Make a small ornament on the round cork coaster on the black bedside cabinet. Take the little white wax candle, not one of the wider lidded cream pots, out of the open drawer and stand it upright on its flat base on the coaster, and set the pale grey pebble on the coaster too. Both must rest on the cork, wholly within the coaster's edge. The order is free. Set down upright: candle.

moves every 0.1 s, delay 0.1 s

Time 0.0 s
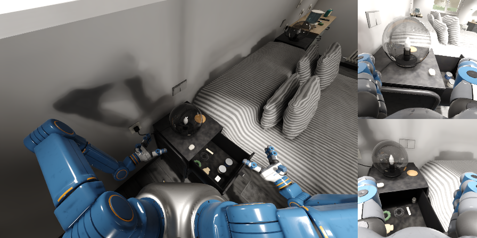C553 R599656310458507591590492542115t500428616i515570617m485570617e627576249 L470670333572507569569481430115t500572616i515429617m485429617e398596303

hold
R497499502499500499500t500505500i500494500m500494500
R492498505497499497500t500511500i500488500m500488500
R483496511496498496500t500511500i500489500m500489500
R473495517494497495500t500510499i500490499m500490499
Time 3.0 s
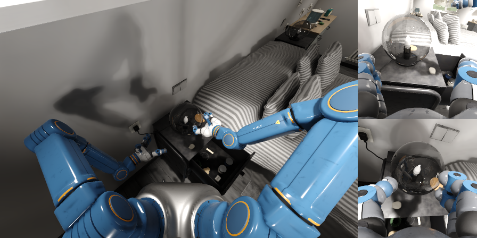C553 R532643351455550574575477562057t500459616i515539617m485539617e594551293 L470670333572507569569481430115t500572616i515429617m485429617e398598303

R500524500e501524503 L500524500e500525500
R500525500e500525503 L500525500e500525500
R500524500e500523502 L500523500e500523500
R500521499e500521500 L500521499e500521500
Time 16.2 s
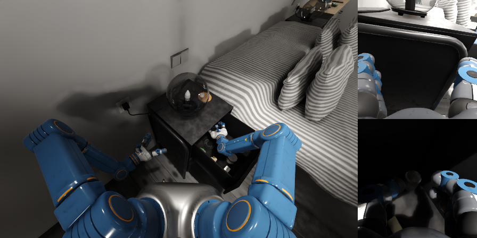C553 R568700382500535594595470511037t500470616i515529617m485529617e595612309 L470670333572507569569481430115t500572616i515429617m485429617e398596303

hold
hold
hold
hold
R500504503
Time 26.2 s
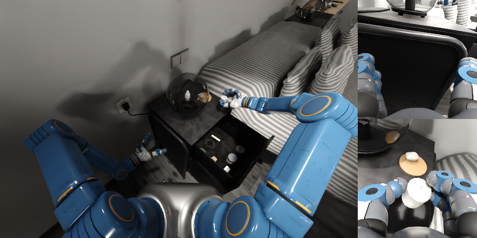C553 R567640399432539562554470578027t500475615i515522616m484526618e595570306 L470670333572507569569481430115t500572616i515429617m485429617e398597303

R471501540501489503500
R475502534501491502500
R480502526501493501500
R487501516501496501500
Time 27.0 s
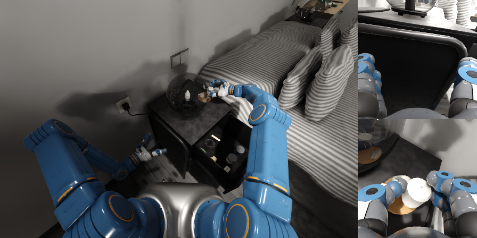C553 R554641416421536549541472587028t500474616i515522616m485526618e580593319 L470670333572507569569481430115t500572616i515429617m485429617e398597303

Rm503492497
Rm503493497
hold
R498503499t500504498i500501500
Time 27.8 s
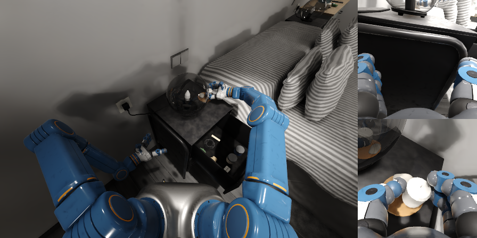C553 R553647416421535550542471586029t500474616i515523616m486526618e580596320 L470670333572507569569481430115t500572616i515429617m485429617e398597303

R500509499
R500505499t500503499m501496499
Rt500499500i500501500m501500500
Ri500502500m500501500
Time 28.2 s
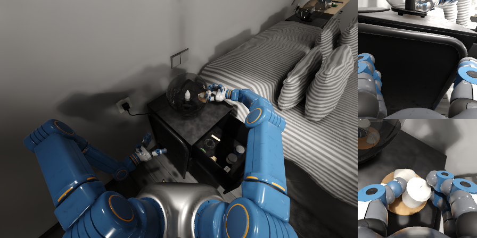C553 R553649416421535550542471586029t500473616i515522616m485527618e580598320 L470670333572507569569481430115t500572616i515429617m485429617e398597303

Rt500498500i500503500m500502500
Rt500498500i500503500m500502500
Rt500497500i500504500m500503500
Rt500494500i500506501m500505499
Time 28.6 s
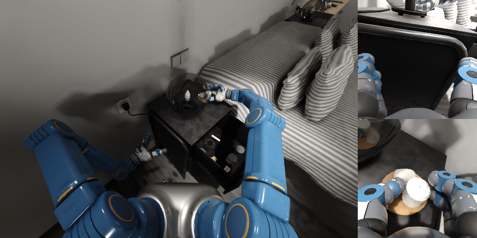C553 R553649416421535550542471586034t500471616i515525616m485529618e580598320 L470670333572507569569481430115t500572616i515429617m485429617e398597303

Rt500495500m500504499
Ri500505502
Rt500499500i500503501m500501500
hold
hold
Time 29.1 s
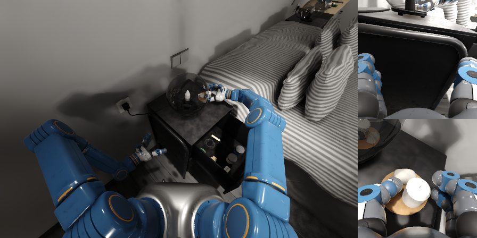C553 R553649416421535550542471586043t500466616i515531617m485532617e580598320 L470670333572507569569481430115t500572616i515429617m485429617e398597303

R504495497i500501500
R509489494
R516483490
R520479487t500498500i500503500m500502500
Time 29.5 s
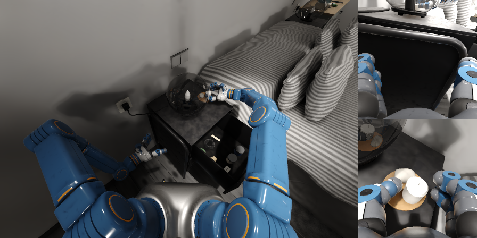C553 R556645413421535550542471586043t500466616i515532617m485532617e583593318 L470670333572507569569481430115t500572616i515429617m485429617e398597303

R524473485t500492500i500508500m500508500
R527470483t500489500i500511500m500510500
R528469482
R527470482
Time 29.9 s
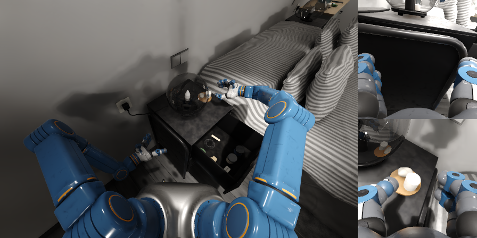C553 R568633406421535550542471586060t500458616i515540617m485540618e590581312 L470670333572507569569481430115t500572616i515429617m485429617e398597303

R524473484
R520477486
R515483490e502487493
R510489493
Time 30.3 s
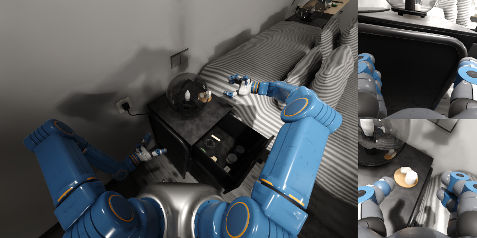C553 R577623400421535550542471586064t500456616i515543617m485542617e594573307 L470670333572507569569481430115t500572616i515429617m485429617e398597303

R504494497
hold
hold
hold
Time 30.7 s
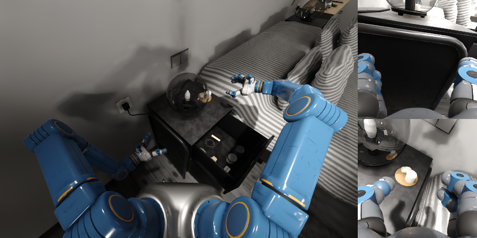C553 R578622400421535550542471586065t500456616i515543617m485542617e594572307 L470670333572507569569481430115t500572616i515429617m485429617e398597303

hold
hold
hold
hold
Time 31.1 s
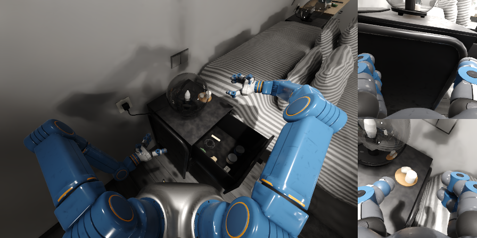C553 R578622400421535550542471586065t500456616i515543617m485542617e594572307 L470670333572507569569481430115t500572616i515429617m485429617e398597303

hold
hold
hold
hold
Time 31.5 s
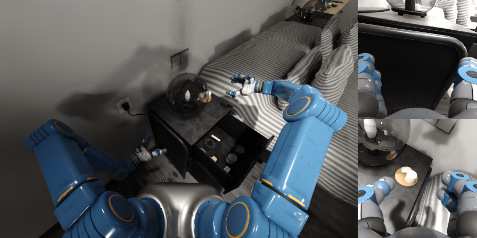C553 R578622400421535550542471586065t500456616i515543617m485542617e594572307 L470670333572507569569481430115t500572616i515429617m485429617e398597303

done
